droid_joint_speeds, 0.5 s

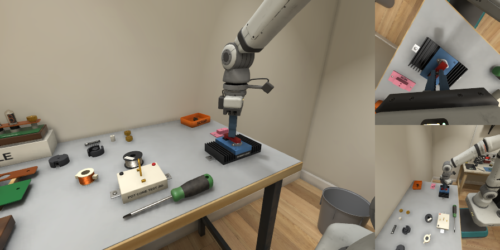R joints 12 6 122 0 52 137, 449 -80 886, 1 0 -100, -52 85 0, 8. Torso joints 341. Base. Camera 128 344 1107, 74 -57 -35, -62 -78 -3

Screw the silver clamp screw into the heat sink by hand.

[0.00, 0.00, 0.00, -0.01, 0.00, 0.87, 0.79, 0.000, 0.000, 0.000, 0.000]
